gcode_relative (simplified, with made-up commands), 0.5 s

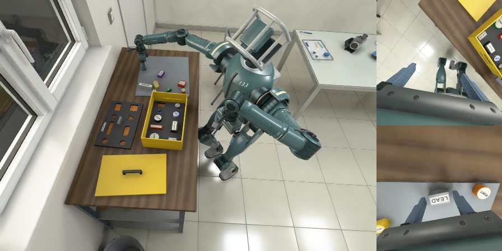R 393 -692 40, 0 0 -100, -26 -97 0, 65. L 348 231 323, 0 0 -100, 0 -100 0, 110. Base. Camera 772 586 1107, -31 -48 -82, -87 49 4

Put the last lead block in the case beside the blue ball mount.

T1 G91 G1 X0.1 Y0.0 Z-3.3 A0.0 B0.0 C0.0 S48.7
